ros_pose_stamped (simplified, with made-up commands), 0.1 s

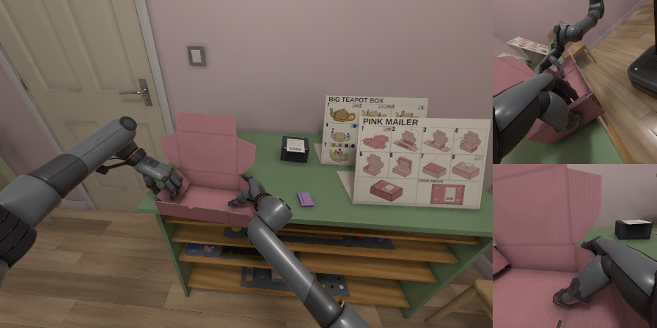R 676 12 824, 41 63 -66, 91 -31 27, 78, tips 27 0 124, 28 96 124, 6 93 125, -16 88 121. L 643 252 855, -1 -8 -100, 17 98 -8, 28, tips 17 -30 124, 26 -74 124, 6 -75 124, -15 -74 120. Base. Camera 137 -2 1322, 82 -2 -57, -3 -100 0
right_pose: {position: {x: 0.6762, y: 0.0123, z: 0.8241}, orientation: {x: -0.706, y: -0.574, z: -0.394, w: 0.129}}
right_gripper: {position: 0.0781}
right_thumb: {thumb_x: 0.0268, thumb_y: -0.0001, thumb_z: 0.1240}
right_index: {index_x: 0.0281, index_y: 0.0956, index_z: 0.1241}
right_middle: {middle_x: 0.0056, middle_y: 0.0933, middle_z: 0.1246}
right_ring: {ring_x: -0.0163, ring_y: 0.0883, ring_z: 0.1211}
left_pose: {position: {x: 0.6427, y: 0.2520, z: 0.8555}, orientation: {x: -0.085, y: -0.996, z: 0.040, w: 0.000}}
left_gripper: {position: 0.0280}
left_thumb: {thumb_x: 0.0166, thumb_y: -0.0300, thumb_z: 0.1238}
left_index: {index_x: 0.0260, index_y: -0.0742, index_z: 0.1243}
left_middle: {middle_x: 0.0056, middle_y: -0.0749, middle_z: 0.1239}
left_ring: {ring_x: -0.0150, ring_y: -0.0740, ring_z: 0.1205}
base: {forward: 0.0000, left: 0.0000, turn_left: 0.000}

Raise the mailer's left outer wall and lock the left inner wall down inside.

right_pose: {position: {x: 0.6780, y: 0.0105, z: 0.8127}, orientation: {x: -0.707, y: -0.579, z: -0.388, w: 0.119}}
right_gripper: {position: 0.0788}
right_thumb: {thumb_x: 0.0166, thumb_y: -0.0022, thumb_z: 0.1235}
right_index: {index_x: 0.0279, index_y: 0.0931, index_z: 0.1245}
right_middle: {middle_x: 0.0056, middle_y: 0.0929, middle_z: 0.1246}
right_ring: {ring_x: -0.0159, ring_y: 0.0890, ring_z: 0.1211}
left_pose: {position: {x: 0.6447, y: 0.2527, z: 0.8663}, orientation: {x: -0.085, y: -0.995, z: 0.053, w: 0.004}}
left_gripper: {position: 0.0120}
left_thumb: {thumb_x: 0.0176, thumb_y: -0.0380, thumb_z: 0.1218}
left_index: {index_x: 0.0260, index_y: -0.0722, index_z: 0.1243}
left_middle: {middle_x: 0.0056, middle_y: -0.0743, middle_z: 0.1238}
left_ring: {ring_x: -0.0150, ring_y: -0.0720, ring_z: 0.1205}
